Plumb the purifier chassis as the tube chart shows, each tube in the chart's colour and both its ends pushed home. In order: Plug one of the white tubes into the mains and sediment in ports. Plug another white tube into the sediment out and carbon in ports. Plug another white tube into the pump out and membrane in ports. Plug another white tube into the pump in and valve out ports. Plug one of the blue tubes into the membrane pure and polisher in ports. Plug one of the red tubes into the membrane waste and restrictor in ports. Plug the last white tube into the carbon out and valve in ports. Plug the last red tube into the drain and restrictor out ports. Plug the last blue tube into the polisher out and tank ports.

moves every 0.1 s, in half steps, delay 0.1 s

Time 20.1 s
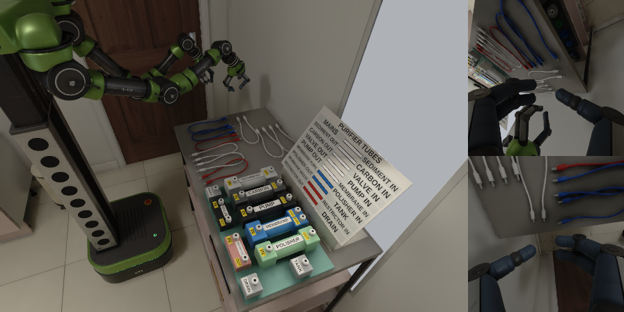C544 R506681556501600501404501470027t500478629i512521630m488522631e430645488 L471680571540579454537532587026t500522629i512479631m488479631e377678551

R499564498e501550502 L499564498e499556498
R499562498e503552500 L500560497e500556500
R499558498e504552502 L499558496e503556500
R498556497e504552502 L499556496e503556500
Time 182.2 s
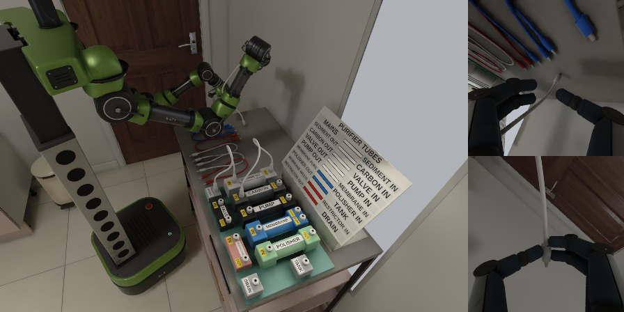C544 R521626548470522593428431493006t500488627i512511630m488512630e476667468 L501705543543576452548525584026t500522630i512479631m488479631e391689531

L555556493507540461500
L555554489506538464500
L553548481505528473500
L548538474502518482500
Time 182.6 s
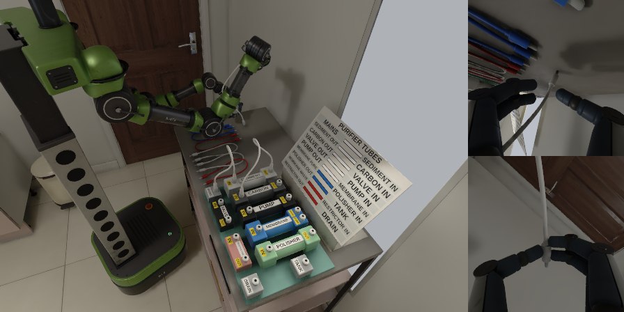C544 R521626548470522593428431493006t500488627i512511630m488512630e476667468 L510714542546570445569512571026t500522630i512479631m488479631e392688533

L539528473
L529518475
L517510483501500497500
L507504491
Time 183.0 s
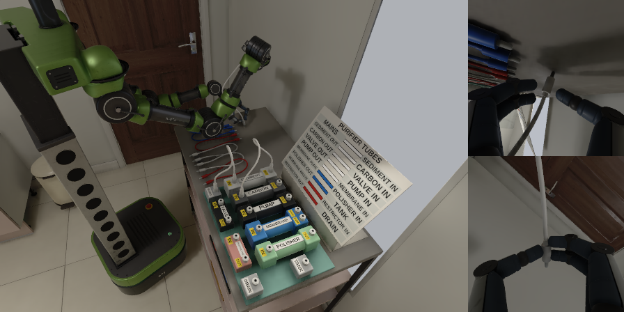C544 R521626548470522593428431493006t500488627i512511630m488512630e476667468 L517719538546568442573507567026t500522630i512479631m488479631e395685532

L501502496
hold
hold
L497498499
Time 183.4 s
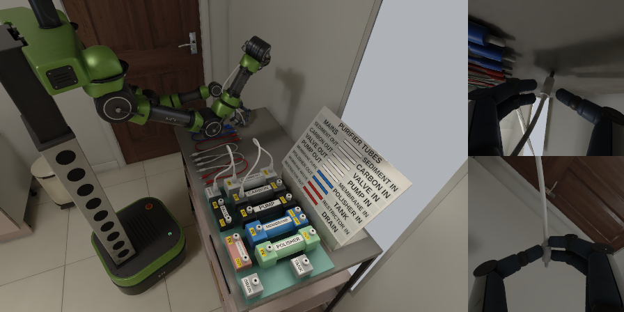C544 R521626548470522593428431493006t500488627i512511630m488512630e476667468 L518719537547568443573507568026t500522630i512479631m488479631e395685532

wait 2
L499498498t500495500i500505500m500505500
L499498496
Lt500495500i500505500m500505500
Lt500495500i500505500m500505500
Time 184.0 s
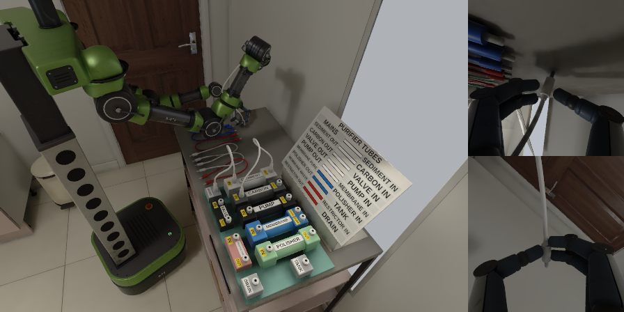C544 R521626548470522593428431493006t500488627i512511630m488512630e476667468 L518719536547568443573507568017t500518630i512484631m488483631e396685532

Lt500495500i500505500m500505500
Lt500495500i500505500m500505500
L498498501t500495500i500505500m500505500
Lt500500499i500500499m500505500
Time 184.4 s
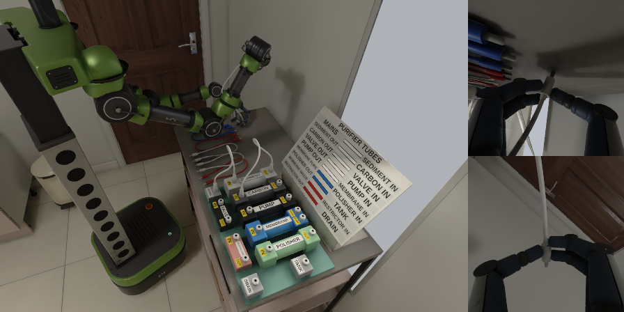C544 R521626548470522593428431493006t500488627i512511630m488512630e476667468 L518719536547568443573507568007t500513630i512488632m488489631e396685531

Lt500501499i500500499m500505500
Lm500505500
Lt500493497i500506498m500503498
Lt500487493i500510495m500506495
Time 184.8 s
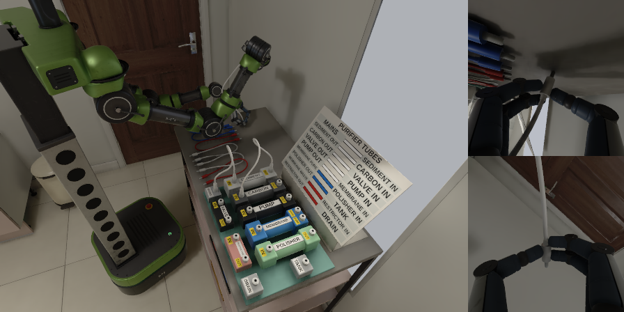C544 R521626548470522593428431493006t500488627i512511630m488512630e476667468 L518720536547568443573507568005t500513629i512488631m488494631e396685532

Lt500483489i500513493m500509493
Lt500487491i500514492m500507495
Lt500488492i500516492
Lt500488492
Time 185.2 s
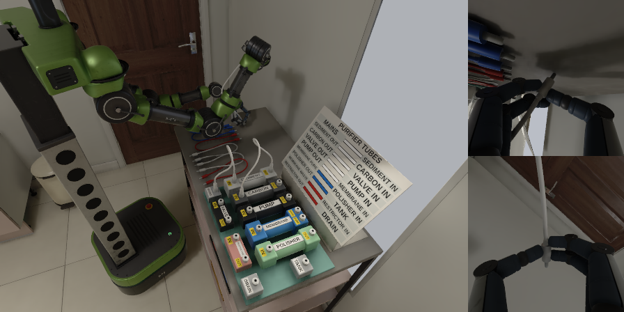C544 R521626548470522593428431493006t500488627i512511630m488512630e476667468 L518719536547568443573507568000t500508627i512486631m488500626e396685532

Lm500504498
R496498499501500502500t500513492i500488493m500487493 L497494499t500486490i500518490m500506497
R490498501503502509500t500514491i500487492m500486492 L497480499t500481484i500523486m500510493
R484502504506508521500i500486492 L496458501t500480483i500524485m500510493
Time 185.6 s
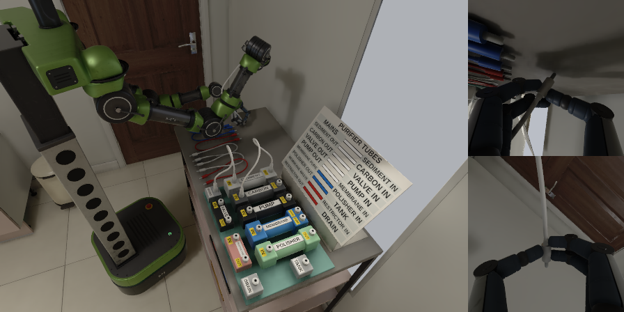C544 R521626548470521593429430493006t500489626i512511630m488512630e476668468 L518719536547568443573507568000t500507626i512486632m488501626e396685532

R476504509510514539500 L494426506498498501500m500510493
R466508512514520557500 L490400519497496503500
R457510515519522570500 L480388545492492507500
R451510518519526578500 L471388572490488512500i500525485
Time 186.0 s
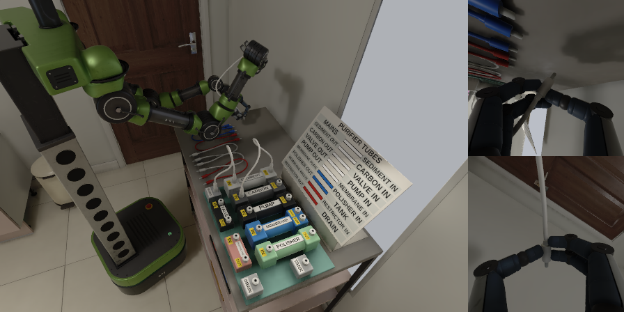C544 R517627549475508596448415493006t500489626i512511630m488512630e472673467 L517706539547567443572509569000t500506626i512486631m488502625e397683533

R449512518521526582500 L460394597486484515500
R448510521520526586500 L454402610485480518500
R447510519518526587500 L450406616485478518500
R447510519518526587500 L449410618485478518500
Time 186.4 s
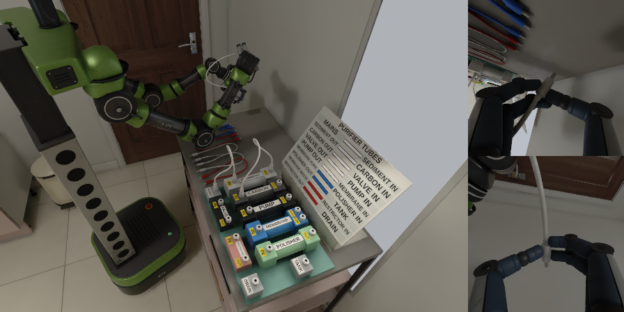C544 R510629553490489599489401488006t500489626i512511630m488512630e464682465 L511691554547567442563520575000t500506626i512486631m488502625e399678541

R447510517518526587500 L447412619487478517500
R447508517519526589500 L445416619487478517500
R446508515517524589500 L442418618487478517500
R446506515517522589500 L441418619487478517500
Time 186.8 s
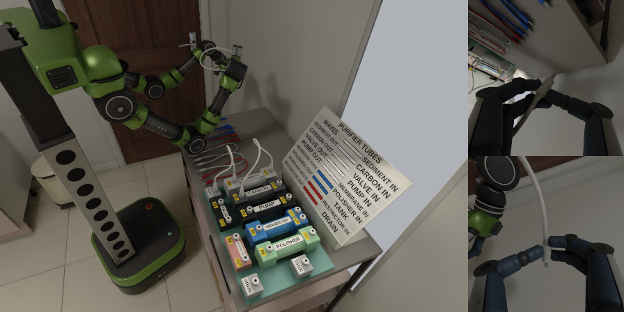C544 R503630555512479597532408477006t500489626i512511630m488512630e455690464 L503678573547567443552531580000t500506626i512486631m488502625e400671551

R448506514517522589500 L440418617486476515500
R448506514517522589500 L440418617488476515500
R447506513517520589500 L437418616488476515500
R449506512517520589500 L437418616488476515500
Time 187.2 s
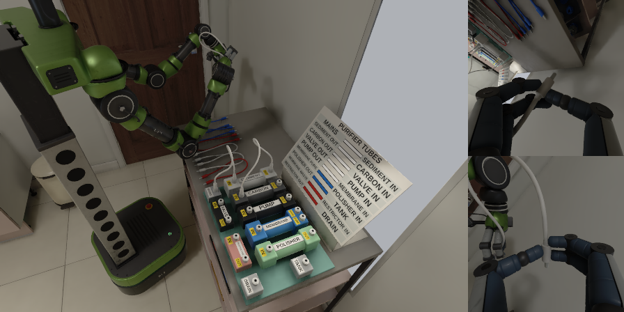C544 R495631558534482592567436463005t500489626i512511630m488512630e446695464 L494665592549567445538540583000t500506626i512486631m488502625e399662562

R452504509516518586500 L437422610490476514500
R456504507514516580500 L441426602490476512500
R462502505514514569500 L446436587491480512500
R468502505513510559500 L454446574493482509500
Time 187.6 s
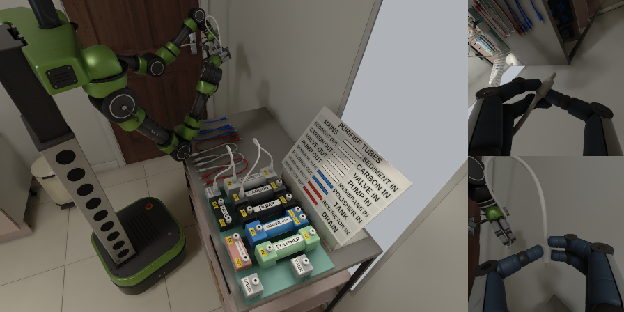C544 R489632559548493587583473452005t500489626i512511630m488512630e439698464 L485654609551567447525548584000t500506626i512486631m488503625e398652572

R473502503510508545500 L466460554496486506500
R482502502508504533500 L476470538498490505500
L485480522499494503500
R493498498503502509500
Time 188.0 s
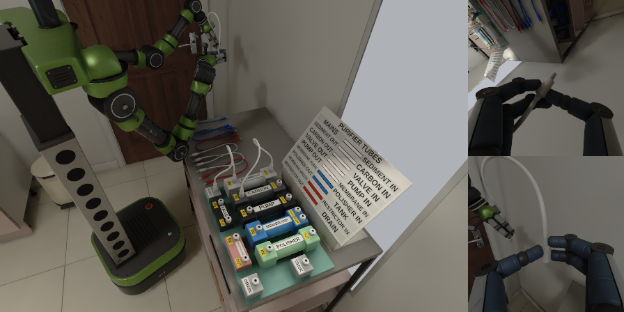C544 R486633560552500586585493448005t500489626i512511630m488512630e436699464 L481648616553568449518550585000t500506626i512486631m488503625e396646577

hold
R497498497
hold
hold
hold
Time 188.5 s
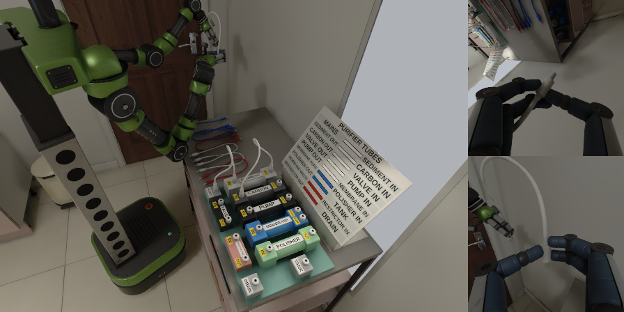C544 R485633560552500585585495448005t500489626i512511630m488512630e436700464 L480648617553568449517550585000t500506626i512486631m488503625e396646577

hold
R501498496 L500498494
R502498495
hold
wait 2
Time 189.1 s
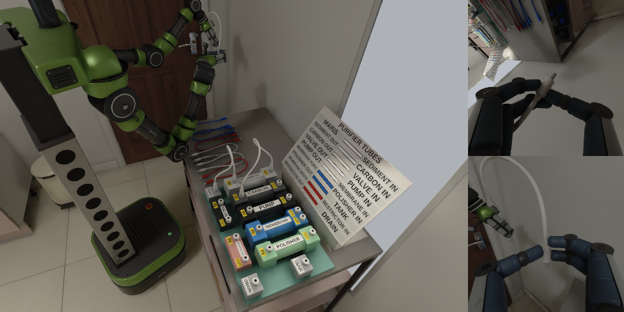C544 R486633560552500585585495448005t500489626i512511630m488512630e436699463 L481648617553568449517550585000t500506626i512486631m488503625e396646577

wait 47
B500499499
B499497494
B498493485
B497489474
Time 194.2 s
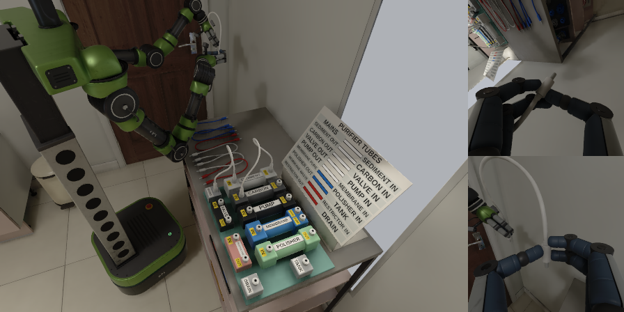C544 R487633559553500585585495447005t500489626i512511630m488512630e436699462 L482648616552568449518550585000t500506626i512486631m488503625e397646576

B495484463
B494480453
L501498493 B492476445
B491473438
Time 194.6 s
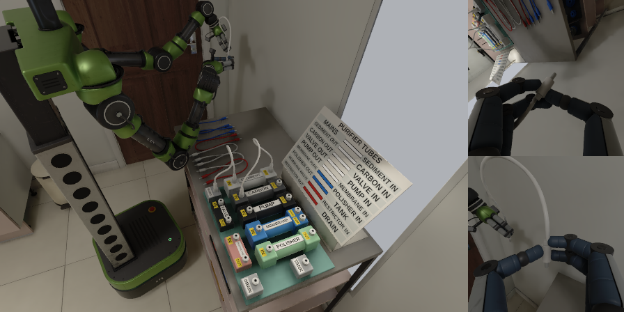C544 R501633535563500578578495437005t500489626i512511630m488512630e440700442 L503648592546568442528550582000t500506626i512486631m488503625e417646560

B490471431
B490469425
B489467421
B488466419
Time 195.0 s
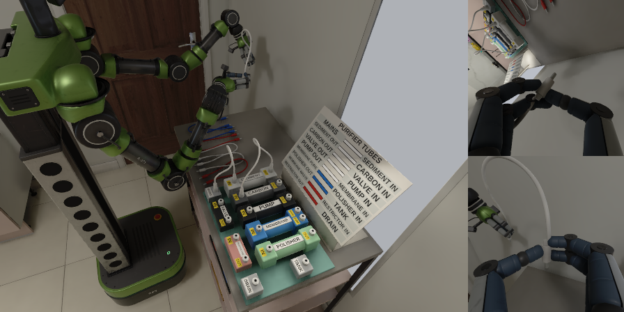C544 R516633497576500565565495424005t500489626i512511630m488512630e440700420 L529648553535568435542550575000t500506626i512486631m488503625e436646540

B488465418
B488466418
B488466420
B488468424
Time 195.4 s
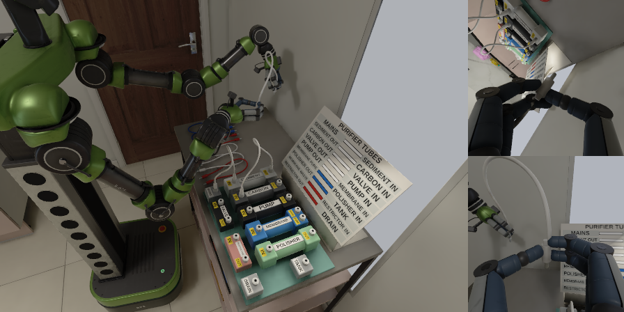C544 R527633435590500543543495410005t500489626i512511630m488512630e430700378 L553648486516568429561550562000t500506626i512486631m488503625e462646494

B490470429
B491472434
B492475441
B493479449
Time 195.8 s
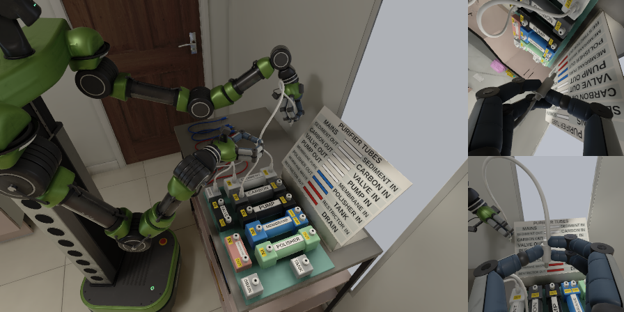C544 R522633388597500524524495403005t500489626i512511630m488512630e418699353 L559648432501568427572550548000t500506626i512486631m488503625e472646461

B495483458
B496486468
B497491479
B499496490
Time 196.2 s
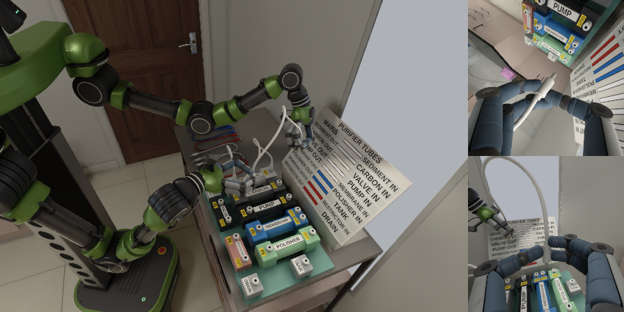C544 R516633362599500512512495401005t500489626i512511630m488512630e409699342 L557648402493568427577550539000t500506626i512486631m488503625e474646443

hold
hold
hold
hold
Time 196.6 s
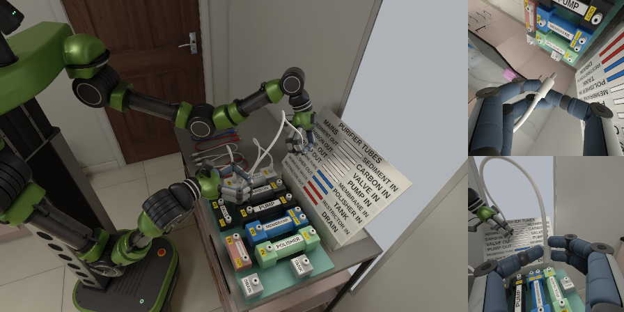C544 R516633361599500511511495401005t500489626i512511630m488512630e409699341 L558648400492568427577550538000t500506626i512486631m488503625e474646443

hold
hold
hold
hold
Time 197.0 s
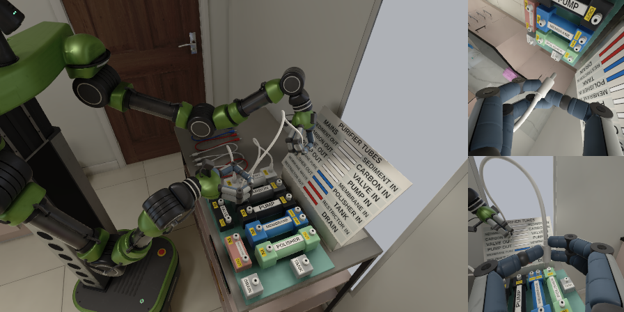C544 R516633361599500511511495401005t500489626i512511630m488512630e409699341 L557648400492568427577550539000t500506626i512486631m488503625e474646443

hold
R498514499500496500500 L497514501
R498534499500490500500 L497532503
R501568498497480501500 L498564506
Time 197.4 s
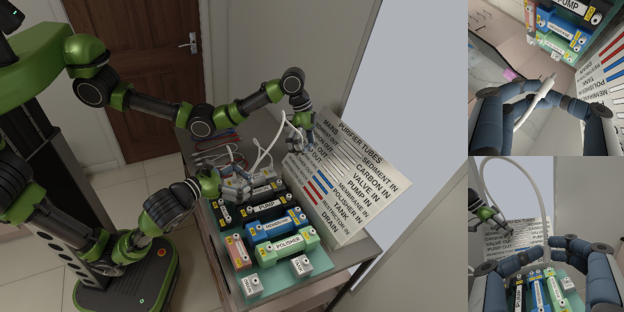C544 R516634361599500512512495401005t500489626i512511630m488512630e408700341 L557649400492568427577550538000t500506626i512486631m488503625e474647443

R503598499497472501500 L497588508
R503622499497464501500 L499616508
R502636501498460499500 L497628508500498500500
R500644500500458500500 L497632508
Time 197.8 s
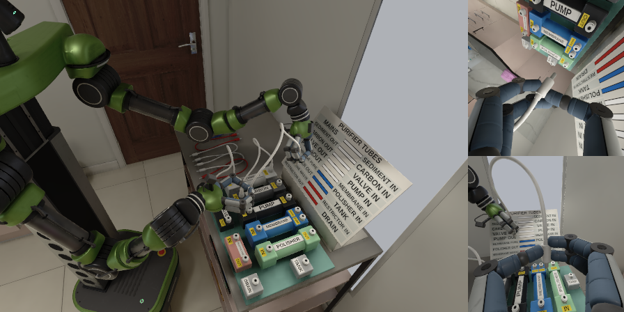C544 R516646361597501524524493403005t500489626i512511630m488512630e403702339 L557660401492568427577550538000t500506626i512486631m488503625e471653443

R500646500501460498500t500516489i500486491m500485491 L496628505
R498640499503462499500t500518487i500484490m500483490 L497614503
R498632499503464497500t500515490i500486492m500485492 L497598501
R496614499503468497500t500514491 L497576501
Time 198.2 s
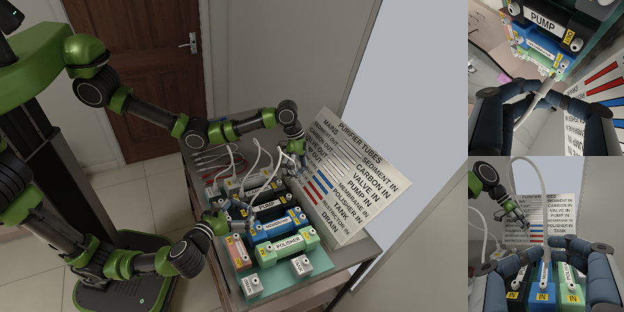C544 R517671362588501547547493412005t500489626i512511630m488512630e398704337 L558683402492568427577550539000t500506626i512486631m488503625e466664444

R496596499503474497500 L497560501
R496572501503480499500 L497542501
R496550501503486499500 L496532501
R496528501 L496520501
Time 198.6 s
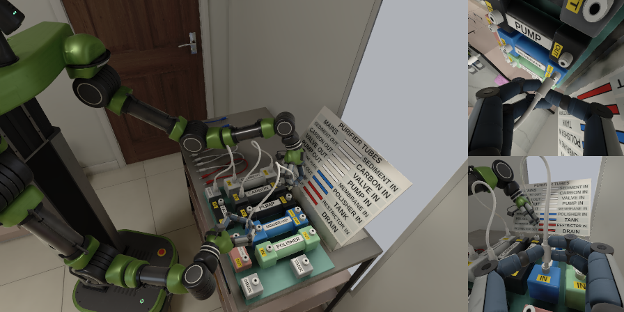C544 R516687362581498559559494419005t500489626i512511630m488512631e399704336 L558693402493568427577550539000t500506626i512486631m488503625e464667445

R497514501500496500500 L496512501
hold
R498502499
hold
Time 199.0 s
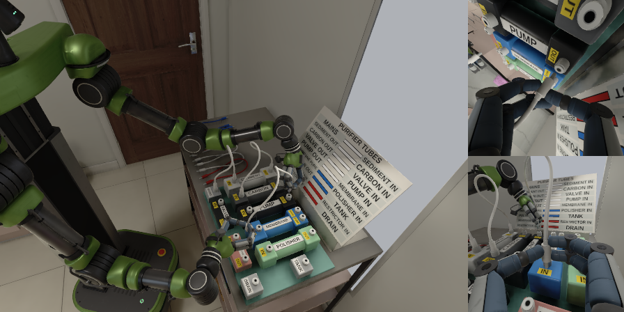C544 R516689363579498561561494421005t500489626i512511630m488512631e400703335 L557695402493568427577550539000t500506626i512486631m488503625e464668445

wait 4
R499498502
L499496502
hold
R497498501
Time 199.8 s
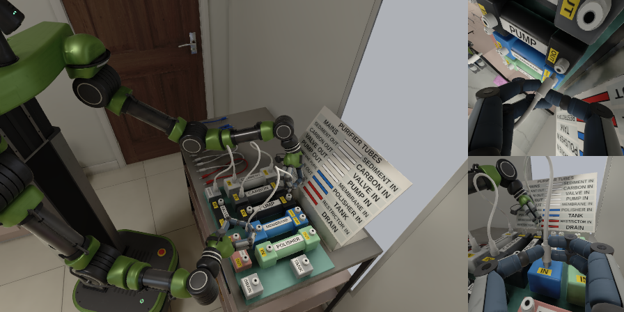C544 R516689363579498561561494421005t500489626i512511630m488512631e400703335 L558695402493568427577550539000t500506626i512486631m488503625e464668445

hold
hold
hold
hold
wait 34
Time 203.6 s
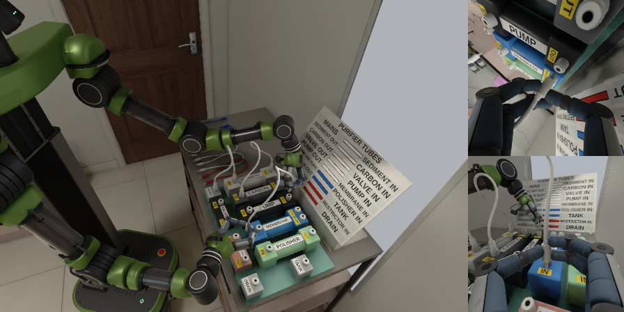C544 R516689363579498561561494421005t500489626i512511631m488512631e400703335 L558695402493568427577550539000t500506626i512486631m488503625e464668445

hold
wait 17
L498500499
L499502497497500497500
L500506494495500496500
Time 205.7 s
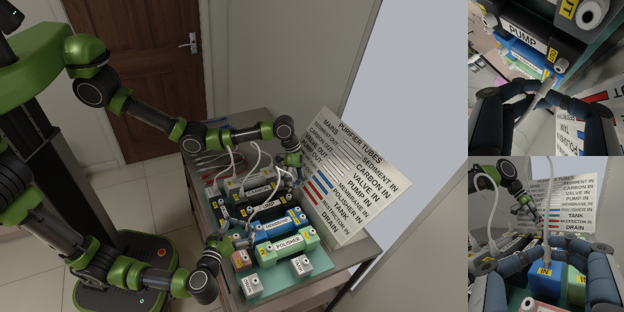C544 R516689363579498561561494421005t500489626i512511631m488512631e400703335 L558695402493568427577550539000t500506626i512486631m488503625e464668445

L499516496
L497526497
L496530499
L496530499
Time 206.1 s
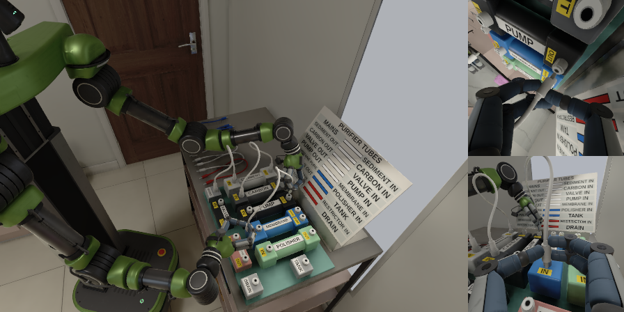C544 R516689363579498561561494421005t500489626i512511631m488512631e400703335 L558698402494567426578550538000t500506626i512486632m488503625e463669445

L497526501
hold
L497518501t500484487m500507495
hold
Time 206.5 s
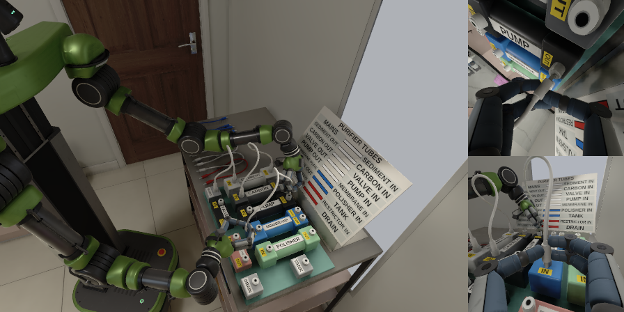C544 R516689363579498561561494421005t500489626i512511631m488512631e400703335 L558699401494567426578549538000t500504623i512485632m488503624e463669445

L496514501
hold
hold
L495514503
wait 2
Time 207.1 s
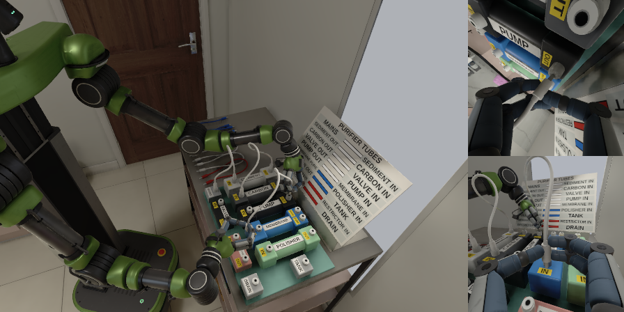C544 R516689363579498561561494421005t500489626i512511631m488512631e400703335 L558699401494567426578549538000t500503623i512485632m488503624e463669445

L495516503
hold
L495518503
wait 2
L495520503
Lt500485490i500526484m500508496
hold
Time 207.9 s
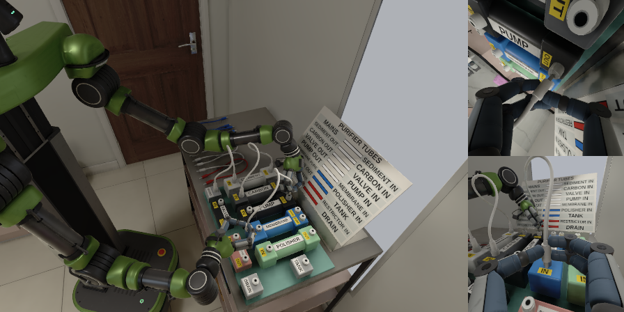C544 R516689362579498561561494421005t500489626i512511631m488512631e400703335 L558699401494567426578549538000t500502622i512485633m488503624e463669445

L495516503
hold
hold
hold
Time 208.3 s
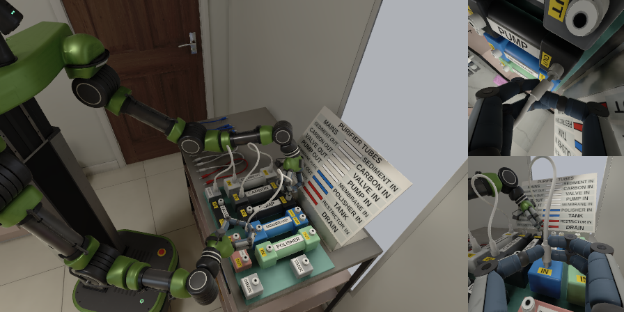C544 R516689362579498561561494421005t500489626i512511631m488512631e400703335 L558700401494567426578549538000t500500621i512485633m488503624e463669445

L495510503
L496506501500500500500
L497502501
L497498501
L497494501
L497492501i500527482m500509495
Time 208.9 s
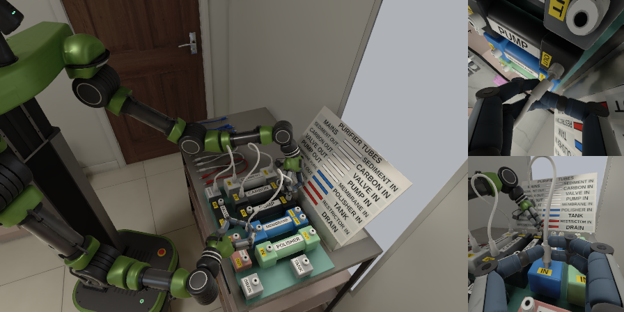C544 R516689363579498561561494421005t500489626i512511631m488512631e400703335 L558700401494567426578549538000t500501621i512485633m488503624e463669445

L497486501
L496484499t500489494i500525484m500507497
L496484499t500492496i500522486m500504498
L496488499t500494499i500520489m500502500
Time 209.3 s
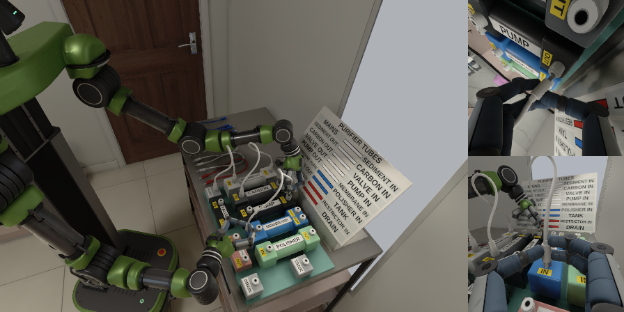C544 R516689363579498561561494421005t500489626i512511631m488512631e400703335 L558698401494567426578549538000t500501622i512485634m488503625e463669445

Lt500497500i500517490m500500501
Lt500496499i500518490
L497496501
hold
